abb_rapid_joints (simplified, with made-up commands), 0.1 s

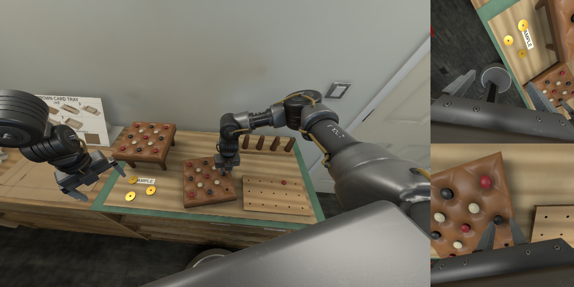R joints 80 24 -108 97 -69 -12 -9, 486 -178 93, 0 0 -100, -15 -99 0, 32. L joints 112 40 -117 125 -71 8 21, 441 272 283, 0 0 -100, 48 -88 0, 110. Torso joints 901. Base. Head -16 49. Camera 126 -20 744, 63 -18 -75, -27 -96 0
T_ROB_R: MoveAbsJ [79.8,23.8,-107.7,96.9,-69.3,-12.1,-8.9], v10, fine, tool0;
T_ROB_R: g_MoveTo 31.6;
T_ROB_L: MoveAbsJ [112.5,39.9,-116.7,124.7,-70.5,7.6,20.8], v10, fine, tool0;
T_ROB_L: g_MoveTo 110.0;
Set_torso [901.2];
Set_base [0.0,0.0,0.0];
Set_head [-15.9,48.7];

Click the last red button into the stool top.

T_ROB_R: MoveAbsJ [80.1,31.5,-108.1,103.5,-69.1,-13.6,-10.5], v400, fine, tool0;
T_ROB_L: MoveAbsJ [112.5,39.6,-116.6,124.8,-70.6,7.6,21.1], v20, fine, tool0;
Set_base [0.1,0.0,0.0];
